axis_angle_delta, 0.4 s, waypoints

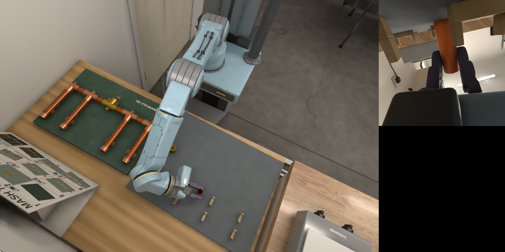R 673 246 55, -24 87 -43, -96 -26 0, 20. Base. Camera 873 254 883, -45 -17 -88, -46 89 7

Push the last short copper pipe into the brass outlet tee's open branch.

position: -0.3 -0.8 1.5; rotation: -0.66 -0.19 0.73 2.1; gripper: 0.0
